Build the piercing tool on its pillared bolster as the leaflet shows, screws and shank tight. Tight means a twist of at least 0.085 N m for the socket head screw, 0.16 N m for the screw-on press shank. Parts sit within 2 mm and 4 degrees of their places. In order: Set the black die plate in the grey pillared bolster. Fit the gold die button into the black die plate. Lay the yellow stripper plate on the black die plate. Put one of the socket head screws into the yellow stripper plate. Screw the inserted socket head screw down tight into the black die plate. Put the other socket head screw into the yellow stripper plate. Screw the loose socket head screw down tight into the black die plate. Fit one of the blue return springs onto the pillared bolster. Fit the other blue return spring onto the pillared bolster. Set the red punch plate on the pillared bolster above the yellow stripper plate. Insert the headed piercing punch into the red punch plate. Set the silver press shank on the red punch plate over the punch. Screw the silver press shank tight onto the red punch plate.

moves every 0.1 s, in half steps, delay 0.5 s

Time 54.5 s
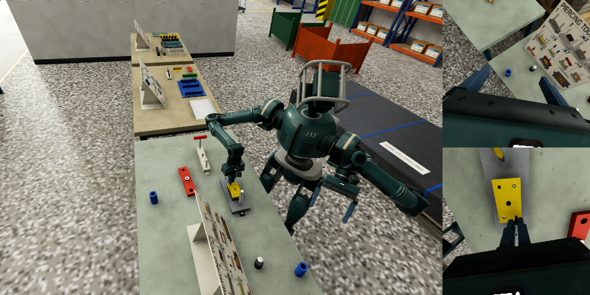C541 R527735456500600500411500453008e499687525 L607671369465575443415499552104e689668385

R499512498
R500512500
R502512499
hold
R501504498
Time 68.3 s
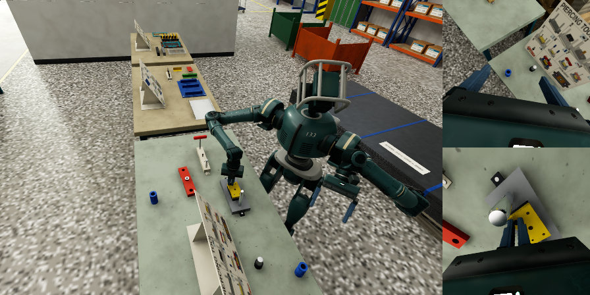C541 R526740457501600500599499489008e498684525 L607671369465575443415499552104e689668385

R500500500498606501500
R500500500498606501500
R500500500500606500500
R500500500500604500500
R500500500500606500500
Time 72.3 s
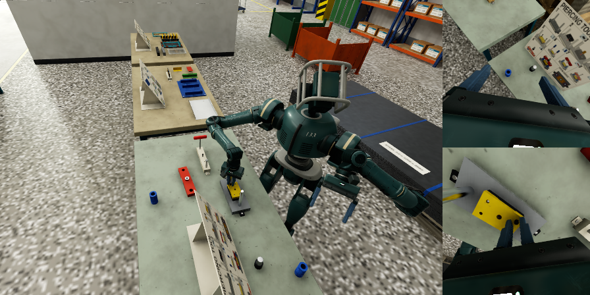C541 R527740456500600500404500527016e500692526 L607671369465575443415499552104e689668385

R500500500502394499500
R500500500502394499500
R502500499500396500500e496484501
R500500500500396500500
R500498500500394500500
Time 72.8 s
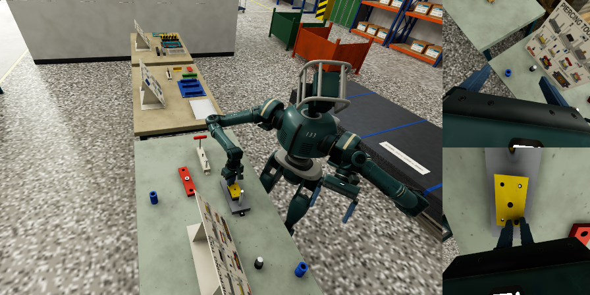C541 R526740457500600500433500426016e499689526 L607671369465575443415499552104e689668385

R500500500500394500500
R500500500500394500500
R500500500501392502500
R500500500501394502500
R500500500502402499500
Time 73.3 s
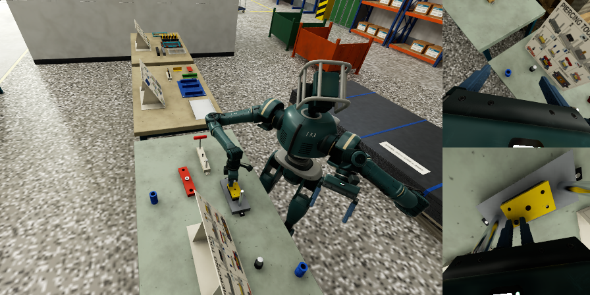C541 R526740457500600500527500404016e498686526 L607671369465575443415499552104e689668385

R500500500502440499500
R500500500500478500500
hold
R500500500500502500484
hold
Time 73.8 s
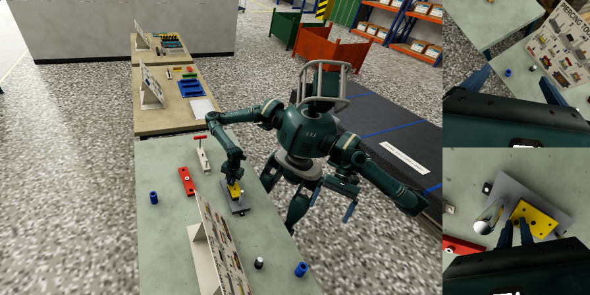C541 R527740457500600500596500471016e498684525 L607671369465575443415499552104e689668385

R500500500500500500500
hold
hold
hold
R500500500500546500500
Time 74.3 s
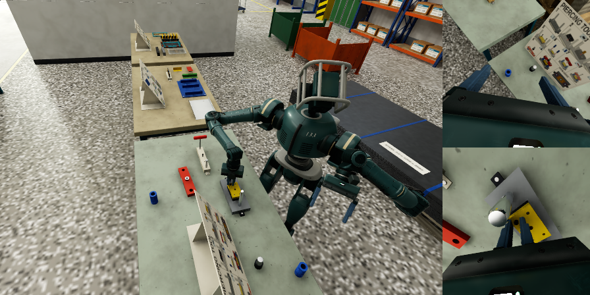C541 R526740457500600500599500488013e498684525 L607671369465575443415499552104e689668385

R500500500500590500500
R500500500500602500500
R500500500498604501500
R500500500498606501500
R500500500500606500500e500502500
R500500500500606500500
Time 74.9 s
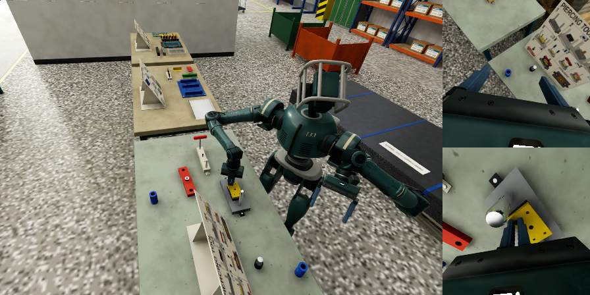C541 R527740457500600501594500465008e498685525 L607671369465575443415499552104e689668385

R500500500500606500500
R500500500499606498500
R500500500498606501500
R500500500498606501500
R500500500500606500500
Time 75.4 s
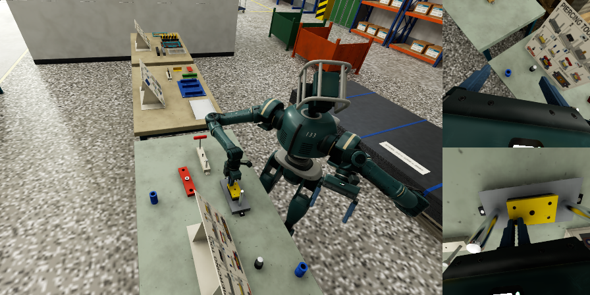C541 R527740456500600500531500405008e498686525 L607671369465575443415499552104e689668385

R500500500500606500500
R500500500500606500500
R500500500498606501500e501504502
R500500500498604501500
R500500500499606498500
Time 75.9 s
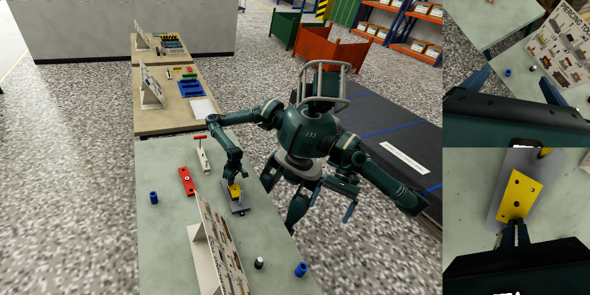C541 R527740456500600500429500430008e499690525 L607671369465575443415499552104e689668385

R500500500499606498500
R500500500500604500500
R500500500500606500500
R500500500500606500500
R502500499500604500500
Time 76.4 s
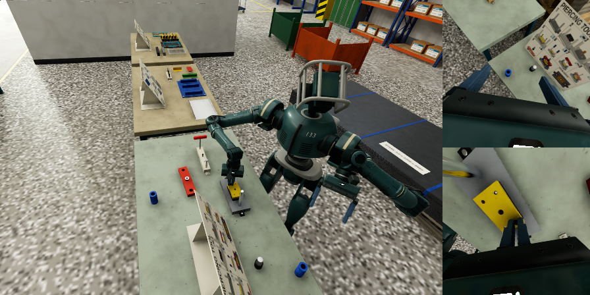C541 R526740456500600500401500512008e499691526 L607671369465575443415499552104e689668385

R502500499500606500500
R502500499498606501500
R502500499498606501500e502506501
R502500499499598498510
R502500499499562498508
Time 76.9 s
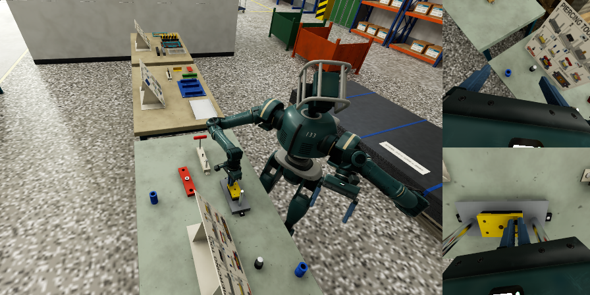C541 R526740457500600500458500591008e500695526 L607671369465575443415499552104e689668385

hold
hold
R498500501500492500500
R498500501500456500500
R500500500500416500500
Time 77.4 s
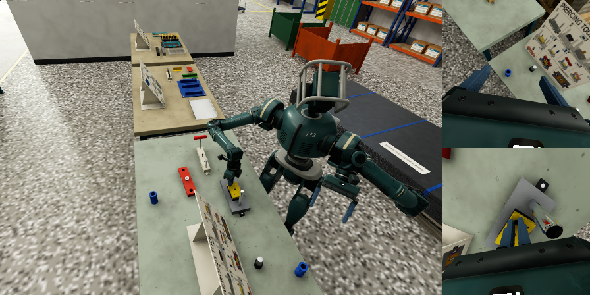C541 R527740456500600500552500585013e501697525 L607671369465575443415499552104e689668385

R500500500500396500500
R500500500501394502500
R500500500501394502500
R500500500500396500500
R500500500500394500500
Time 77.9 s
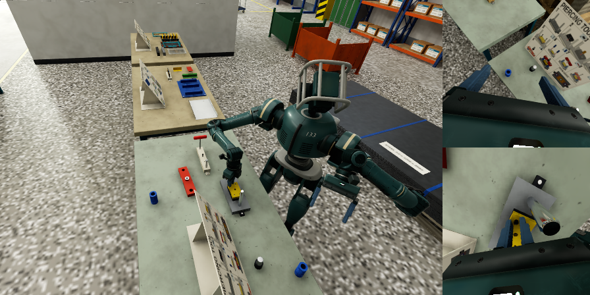C541 R526740457500600500540500592016e501697526 L607671369465575443415499552104e689668385

R500498500500394500500
R500500500500394500500
R500500500500396500500
R500500500501394502500
R500500500501394502500
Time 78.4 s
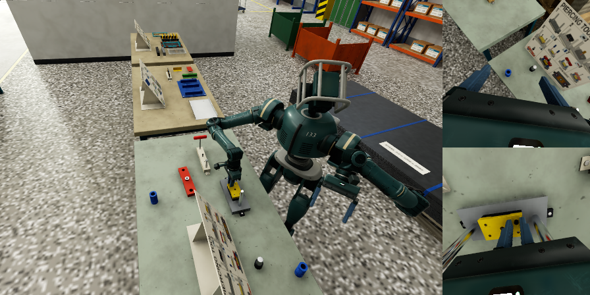C541 R526740457500600500444500583016e500694526 L607671369465575443415499552104e689668385

R500500500500396500500
R500500500502394499500
R498500501502394499500
R500500500500394500500
R500500500500394500500
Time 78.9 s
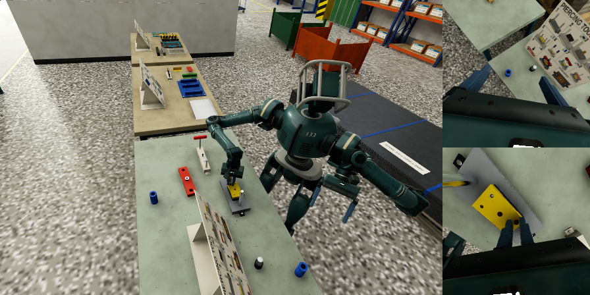C541 R527740456500600500400500497016e499691526 L607671369465575443415499552104e689668385

R500500500500394500500
R500500500500394500500
R500500500500396500500
R500500500500394500500e496484501
R500500500501392502500
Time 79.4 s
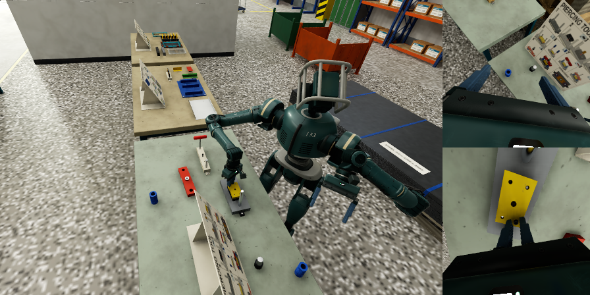C541 R526740456500600500441500419016e499689526 L607671369465575443415499552104e689668385

R500500500501394502500
R500500500502396499500
R500500500502394499500
R500500500500402500500
R500500500500440500500
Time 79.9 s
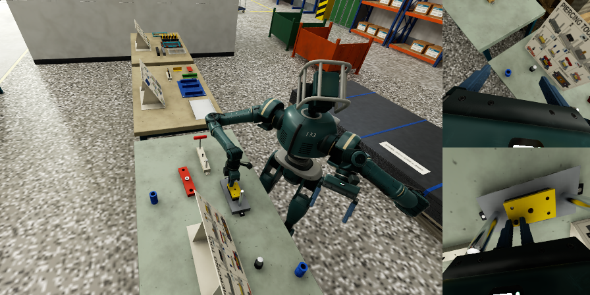C541 R526740456501600500537500407016e498686526 L607671369465575443415499552104e689668385

R500500500500478500500
hold
R500500500500500500484
hold
hold
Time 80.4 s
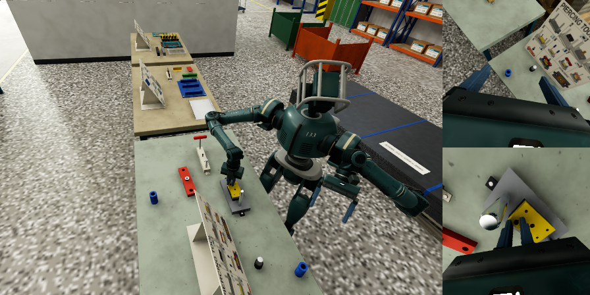C541 R526740456500600500599500484016e498684525 L607671369465575443415499552104e689668385

hold
hold
hold
R500500500500546500500
R500500500500590500500
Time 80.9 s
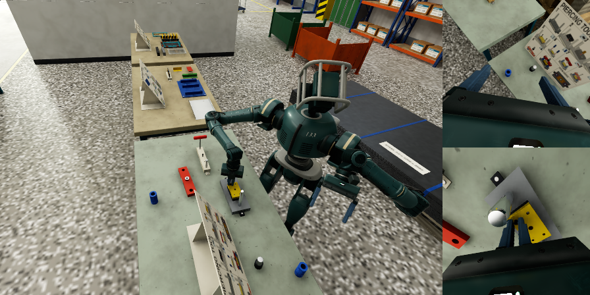C541 R526740456500600500599500489009e498684525 L607671369465575443415499552104e689668385

R500500500500604500500
R500500500500606500500
R500500500500606500500
R500500500500604500500
R500500500500606500500e500502500
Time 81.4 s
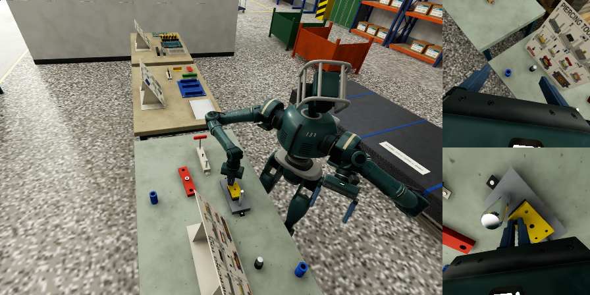C541 R526740456500600500590500457008e498685525 L607671369465575443415499552104e689668385

R500500500498606501500
R500500500498606501500
R500500500500604500500
R500500500500604500500
R500500500498606501500
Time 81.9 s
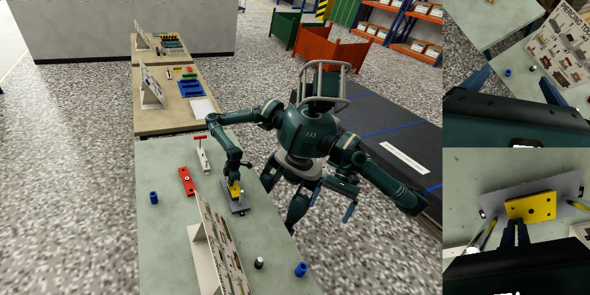C541 R526740456500600501522501402008e498687525 L607671369465575443415499552104e689668385

R500500500498608501500
R500500500499606498500
R500500500499606498500
R500500500500606500500e502506499
R500500500500606500500
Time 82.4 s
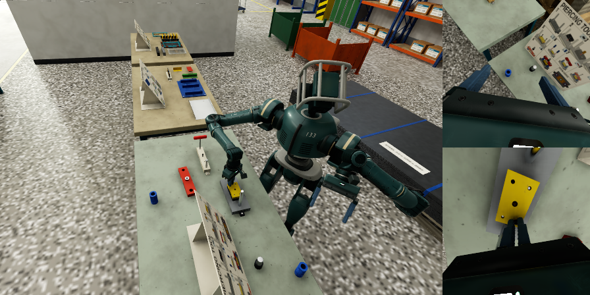C541 R526740457500600500422500437008e499689526 L607671369465575443415499552104e689668385

R500500500500606500500
R500500500500604500500
R500500500500606500500
R500500500500606500500
R500500500500606500500
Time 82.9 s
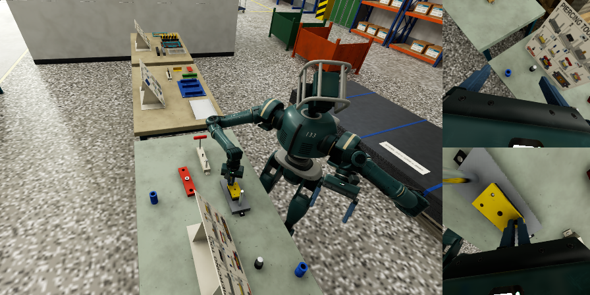C541 R526740457501600500405500532008e500692526 L607671369465575443415499552104e689668385

R500500500500606500500
R500500500500606500500e502506499
R500500500498606501500
R500500500498598501510
R500500500500560500508
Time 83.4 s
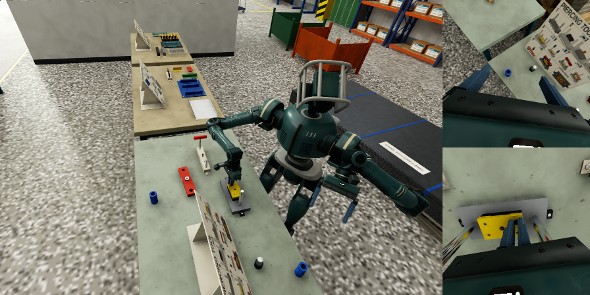C541 R526740457500600501467500594008e500695526 L607671369465575443415499552104e689668385

R500500500500522500500
hold
R500500500500492500500
R500500500500454500500
R500500500500414500500
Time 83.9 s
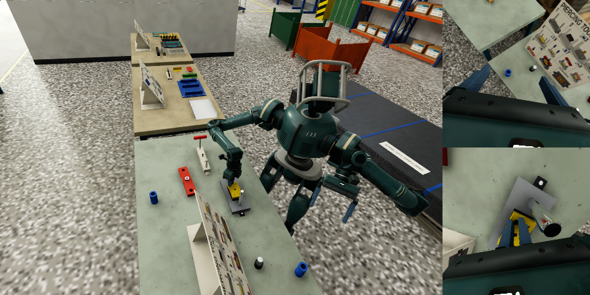C541 R526740457500600500558500581016e502698526 L607671369465575443415499552104e689668385

R500500500500398500500
R500500500500396500500
R500500500501396502500
R500500500501394502500
R500500500502394499500
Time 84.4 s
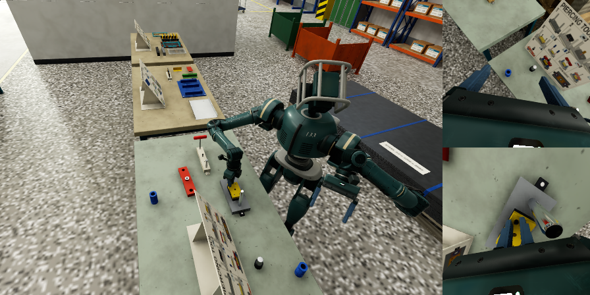C541 R526740457500600500530500595016e501697526 L607671369465575443415499552104e689668385

R500500500502394499500
R500500500500394500500
R500500500500394500500
R500500500500394500500
R500500500500394500500
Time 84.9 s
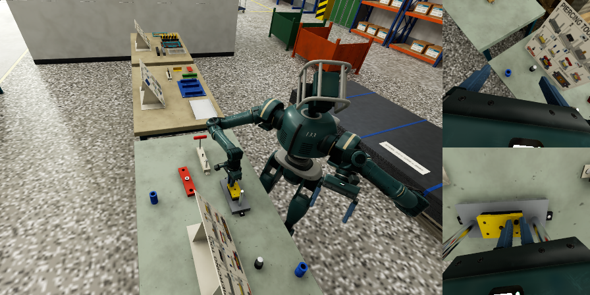C541 R526740456500600500436500577016e500694526 L607671369465575443415499552104e689668385

R500498500500394500500
R500500500500394500500
R500500500500396500500
R500500500500394500500e496484501
R500500500500394500500
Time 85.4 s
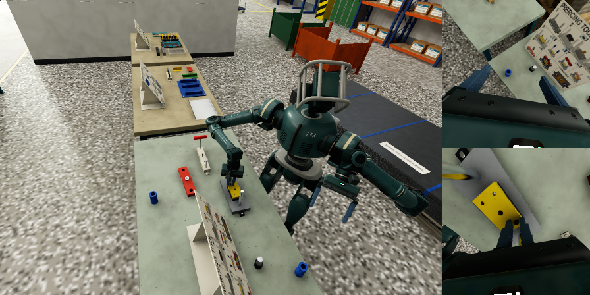C541 R526740456500600500400500497016e500692526 L607671369465575443415499552104e689668385

R500500500500394500500
R500500500500394500500
R500500500501394502500
R500500500501394502500
R500500500500394500500
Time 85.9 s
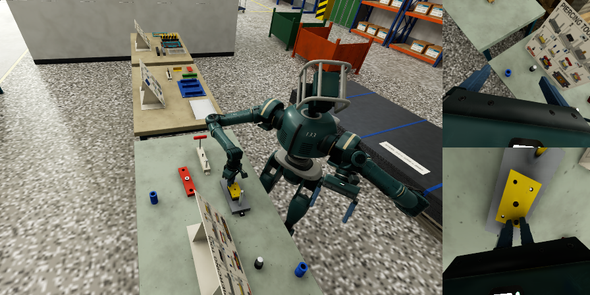C541 R527740456500600500458500409016e499688526 L607671369465575443415499552104e689668385

R500500500502394499500
R500500500502394499500
R500500500500394500500
R500500500500402500500
R500500500500438500500
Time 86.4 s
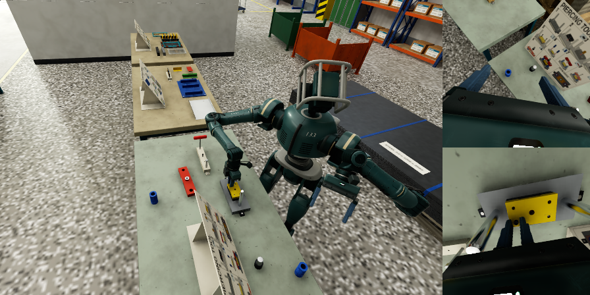C541 R527740456500600500555500416016e498686526 L607671369465575443415499552104e689668385

hold
hold
R500500500501500502484
hold
R500500500500500500500
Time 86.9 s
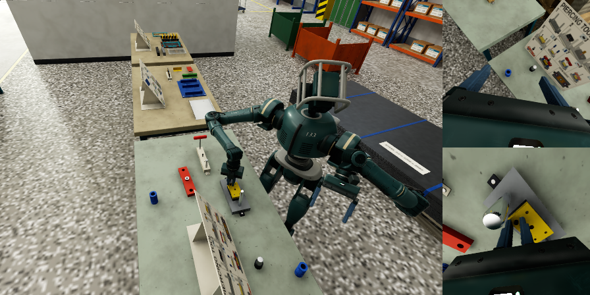C541 R527740456501600500599499485016e498684525 L607671369465575443415499552104e689668385

hold
hold
hold
R500500500500546500500
R500500500500590500500
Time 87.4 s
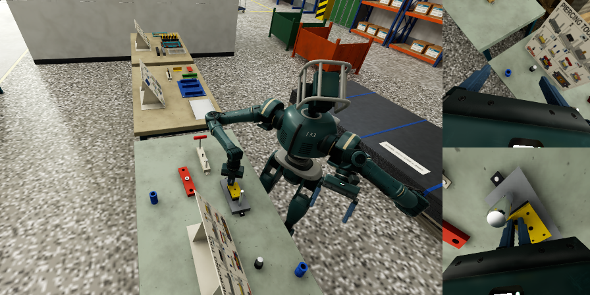C541 R526740456500600500599500489009e498684525 L607671369465575443415499552104e689668385

R500500500500604500500e500502500
R500500500500604500500
R500500500498606501500
R500500500498606501500
R500500500499604498500
R500500500499606498500
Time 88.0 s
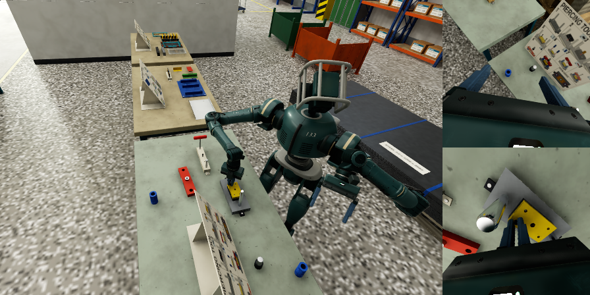C541 R526740456500600501585500448008e498685525 L607671369465575443415499552104e689668385

R500500500500606500500
R500500500500604500500
R500500500498606501500e501502502
R500500500498606501500
R500500500500606500500
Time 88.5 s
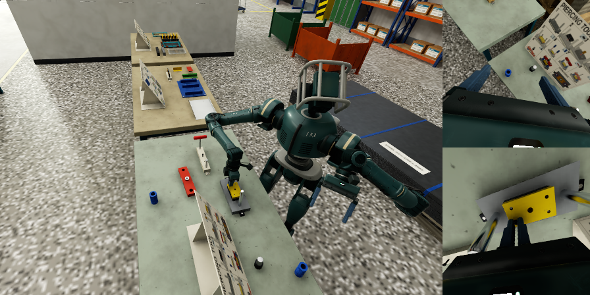C541 R526740456500600500512500401008e498687525 L607671369465575443415499552104e689668385

R500500500500606500500
R500500500500606500500
R500500500500606500500
R500500500498604501500
R500500500498606501500
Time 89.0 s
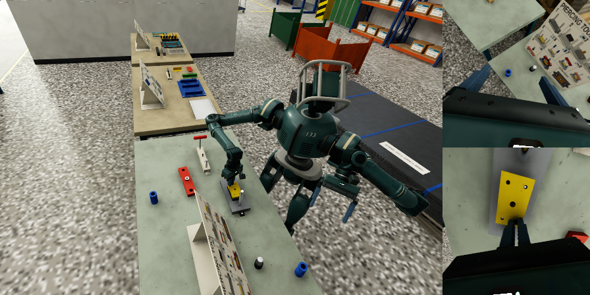C541 R526740456500600500417500445008e499689526 L607671369465575443415499552104e689668385

R500500500499606498500
R500500500499606498500
R500500500500606500500e501506498
R500500500500606500500
R500500500500606500500
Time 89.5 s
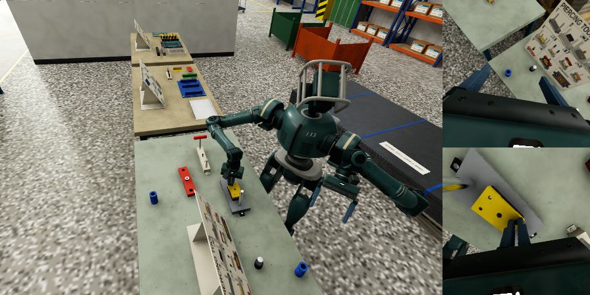C541 R526740457500600500405500532008e500692526 L607671369465575443415499552104e689668385

R500500500500604500500
R500500500500604500500
R500500500500600500510
R500498500500562500508
hold
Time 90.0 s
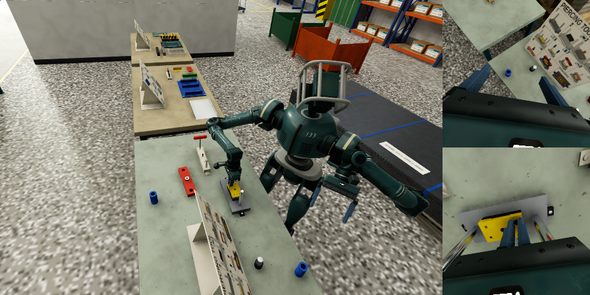C541 R526740457500600500487500599008e501696526 L607671369465575443415499552104e689668385

hold
R500502500500492500500
R500502500500458500500
R500500500500420500500
R500498500500404500500
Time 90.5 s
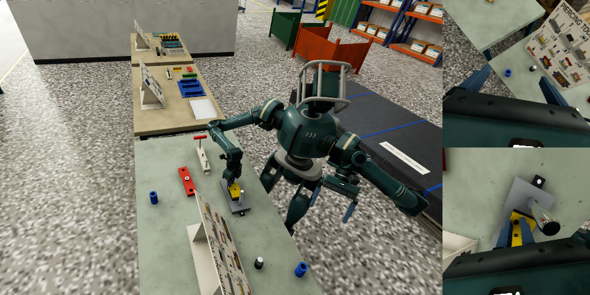C541 R526740457500600501559499581016e502698525 L607671369465575443415499552104e688668385

R500500500500400500500
R500500500500400500500
R500500500500400500500
R500500500500400500500
R500500500500400500500
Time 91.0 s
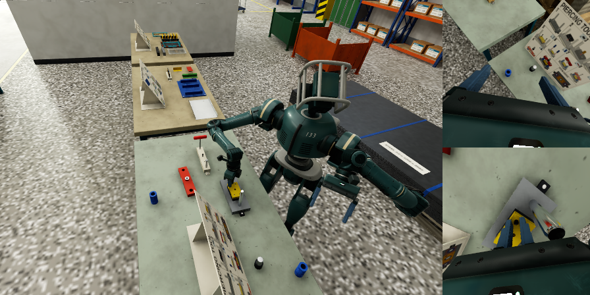C541 R526740457500600500532499595016e501697525 L607671369465575443415499552104e689668385

R500500500500400500500e496482499
R500500500500400500500
R500500500501400502500
R500500500500400500500
R500500500500400500500
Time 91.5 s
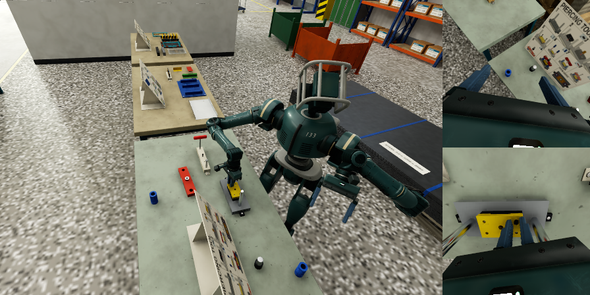C541 R526740456500600500434500575016e500694526 L607671369465575443415499552104e689668385

R498500501500402500500
R500500500500400500500
R500500500500400500500
R500500500500400500500
R500500500500400500500
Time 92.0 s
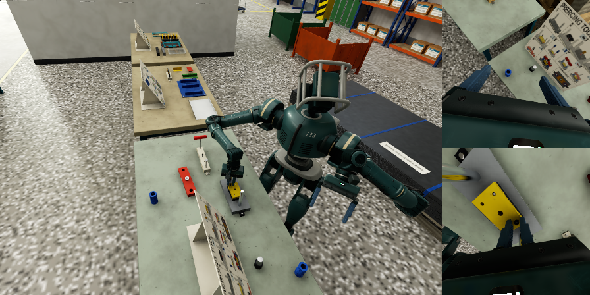C541 R527740456500600500400500499016e499691526 L607671369465575443415499552104e689668385

R500500500501400502500
R500500500501400502500
R500500500500400500500
R500500500502406499500
R500500500502442499500
